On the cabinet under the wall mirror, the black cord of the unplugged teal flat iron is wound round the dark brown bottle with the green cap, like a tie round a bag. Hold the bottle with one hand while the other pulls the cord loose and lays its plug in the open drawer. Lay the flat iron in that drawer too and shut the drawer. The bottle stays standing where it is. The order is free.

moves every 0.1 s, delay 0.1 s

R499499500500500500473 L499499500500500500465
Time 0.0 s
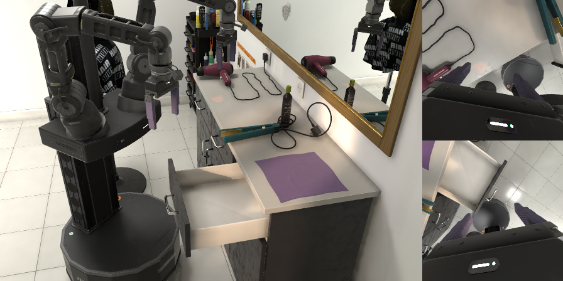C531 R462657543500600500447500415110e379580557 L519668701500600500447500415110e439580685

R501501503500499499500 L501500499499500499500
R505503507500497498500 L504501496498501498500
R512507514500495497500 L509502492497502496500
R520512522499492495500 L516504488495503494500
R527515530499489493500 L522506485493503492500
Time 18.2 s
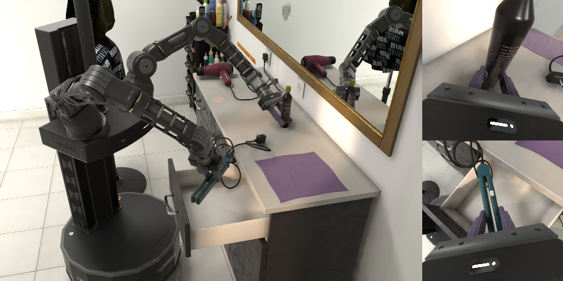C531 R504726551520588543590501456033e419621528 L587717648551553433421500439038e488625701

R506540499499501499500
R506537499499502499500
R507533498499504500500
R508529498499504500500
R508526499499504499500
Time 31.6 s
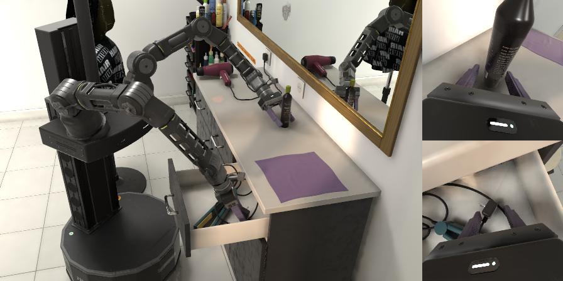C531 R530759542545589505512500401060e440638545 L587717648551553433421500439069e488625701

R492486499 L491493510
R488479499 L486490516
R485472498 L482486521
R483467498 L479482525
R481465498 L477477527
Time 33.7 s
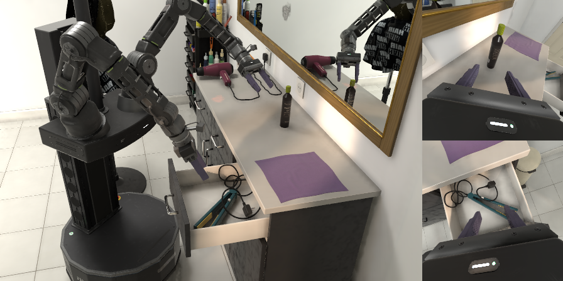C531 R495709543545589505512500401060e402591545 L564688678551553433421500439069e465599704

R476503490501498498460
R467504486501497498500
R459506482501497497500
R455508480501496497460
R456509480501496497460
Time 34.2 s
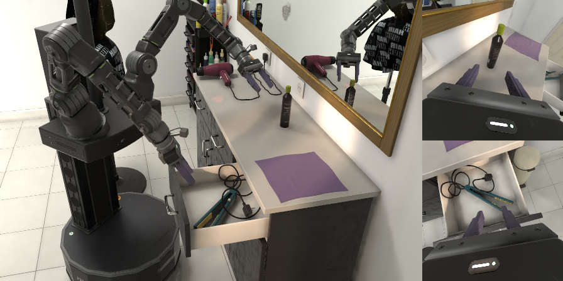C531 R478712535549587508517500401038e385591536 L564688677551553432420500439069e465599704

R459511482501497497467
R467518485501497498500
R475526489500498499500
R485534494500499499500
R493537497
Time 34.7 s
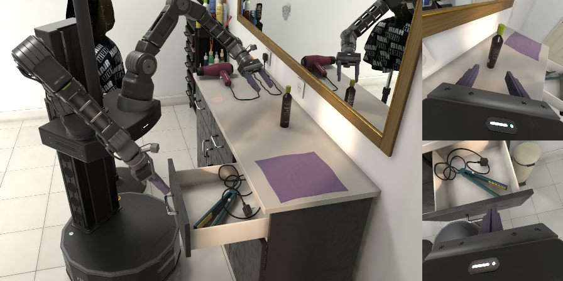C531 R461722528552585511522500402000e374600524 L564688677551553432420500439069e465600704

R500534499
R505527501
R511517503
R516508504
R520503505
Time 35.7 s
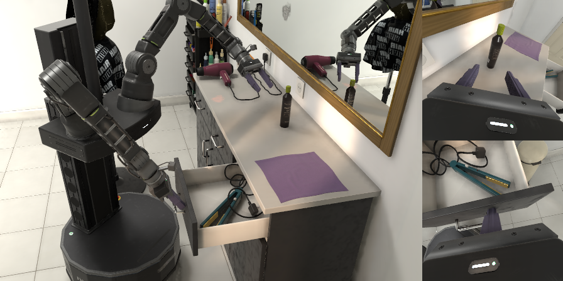C531 R479738532551585512522500402000e399611521 L564688677551553433421500439069e465599704

R544498511
R544498511
R543498511
R543497511
R543497510
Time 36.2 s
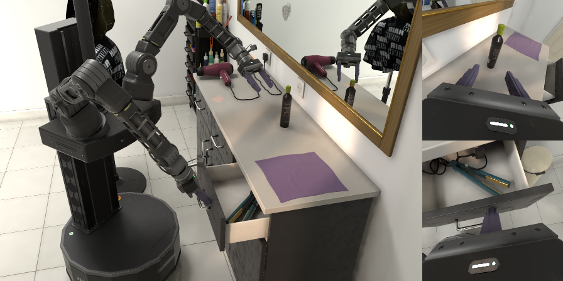C531 R503738537551585512522500402000e418615531 L564688677551553433421500439069e465599704

R543497510e529511522
R539498509e527511522
R535498509
R530498507
R526498506
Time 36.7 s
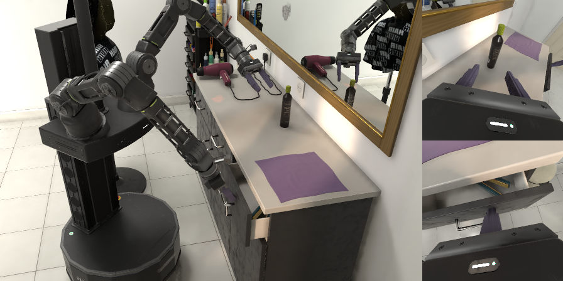C531 R525738542551585512522500403000e432621542 L564688677551553433421500439069e465599704

R521498505
R518498504
R512499503
R507499501
R503499500
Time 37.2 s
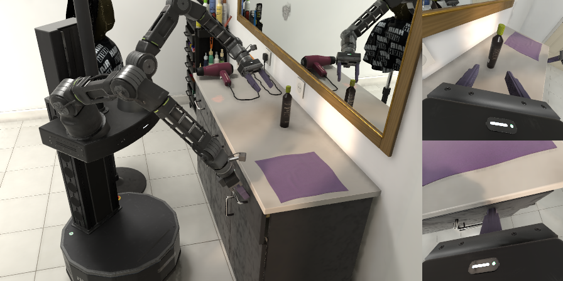C531 R535738544551585512522500403000e436625546 L564688677551553433421500439069e465599704

R501499500
hold
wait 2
R501499500
R502499500
R503499500
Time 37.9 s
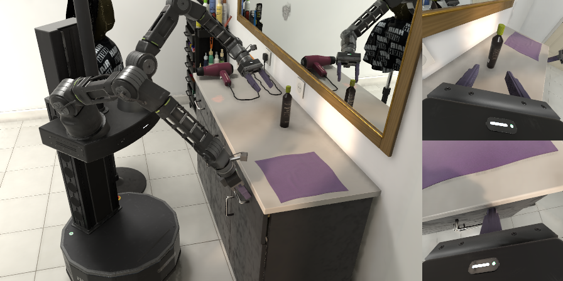C531 R536738545551585512522500403000e437626547 L564688677551553433421500439069e465599704

R504499501
R504499501
R504499501
R506499501
R499499500500500500500
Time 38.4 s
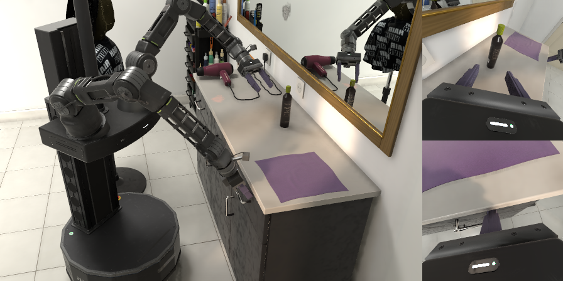C531 R537738545551585512522500403000e438627548 L564688677551553433420500439069e465599704

R499499499500500499500
hold
R500499500
hold
hold
R496497499500500499540
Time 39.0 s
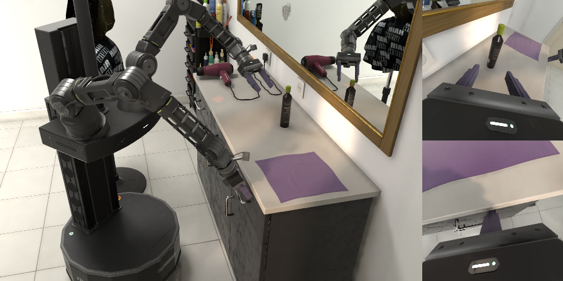C531 R537738545551585512522500403000e438626547 L564688677551553433421500439069e465599704

R490494497500500499540
R480490495500500499540
R472486493500500500540
R465483492500500500540
R462481492501500500540
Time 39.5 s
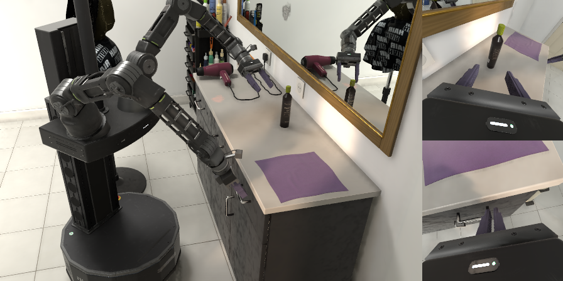C531 R528733543552585511522499402017e429616542 L564688677551553432420500439069e465599704

R464482492501500500540
R468484492500500501540
R476489494500500501537
R484493496
R492496498
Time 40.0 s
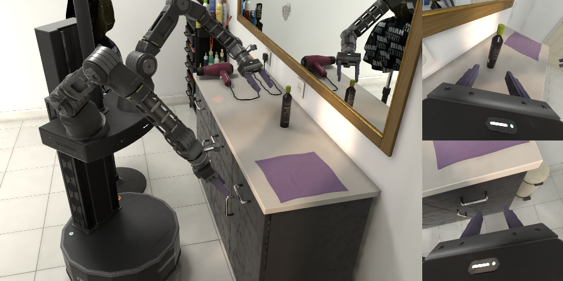C531 R512725539552585511522499402062e417606538 L564688678551553432421500439069e465599704

R497498500
hold
hold
hold
hold
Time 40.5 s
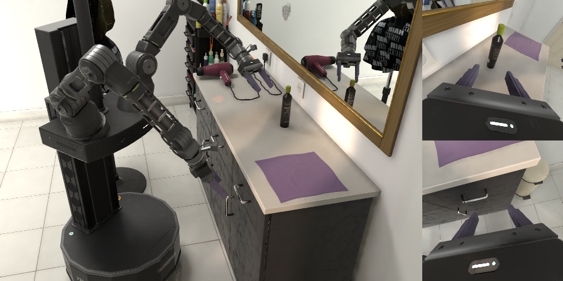C531 R511724539552585511522500402077e416606538 L564688677551553433421500439069e465599704

hold
hold
hold
hold
hold
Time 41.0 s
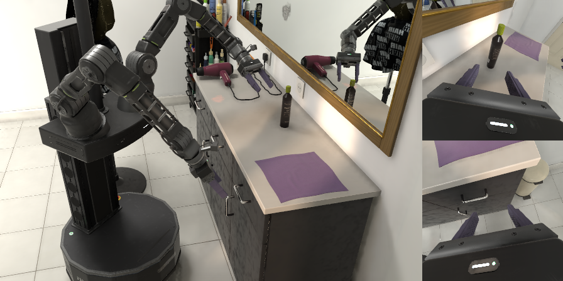C531 R511724539552585511522500402077e417606538 L564688677551553433421500439069e465599704

done
